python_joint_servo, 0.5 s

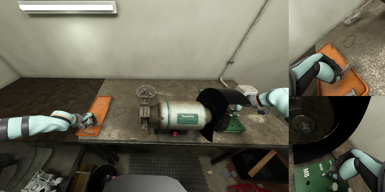R joints 19 69 -3 84 117 -85 -5, 462 -461 105, -7 8 -99, 86 52 -2, 9, tips 13 26 104, 18 51 105, 3 44 105. L joints 49 91 -76 125 49 -43 90, 401 314 31, -3 -15 -99, -100 1 3, 3, tips 13 -30 104, 18 -46 105, 3 -47 105. Torso joints 323. Base. Head 2 40. Camera 102 3 550, 73 2 -68, 3 -100 0
right.servo_j([0.325, 1.211, -0.048, 1.472, 2.035, -1.484, -0.088])
right.gripper.move(0.009)
right.move_thumb(0.013, 0.026, 0.104)
right.move_index(0.018, 0.051, 0.105)
right.move_middle(0.003, 0.044, 0.105)
left.servo_j([0.861, 1.584, -1.327, 2.189, 0.847, -0.746, 1.563])
left.gripper.move(0.003)
left.move_thumb(0.013, -0.030, 0.104)
left.move_index(0.018, -0.046, 0.105)
left.move_middle(0.003, -0.047, 0.105)
torso.move(0.323)
base.move(0.000, 0.000, 0.000)
head.move(0.031, 0.699)

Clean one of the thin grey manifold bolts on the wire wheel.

right.servo_j([0.325, 1.209, -0.049, 1.470, 2.033, -1.483, -0.089])
right.gripper.move(0.000)
right.move_thumb(0.014, 0.036, 0.102)
right.move_index(0.017, 0.041, 0.102)
right.move_middle(0.003, 0.043, 0.105)
left.servo_j([0.877, 1.549, -1.369, 2.176, 0.792, -0.729, 1.635])
left.gripper.move(0.000)
left.move_thumb(0.014, -0.039, 0.101)
left.move_index(0.017, -0.041, 0.103)
left.move_middle(0.003, -0.045, 0.104)
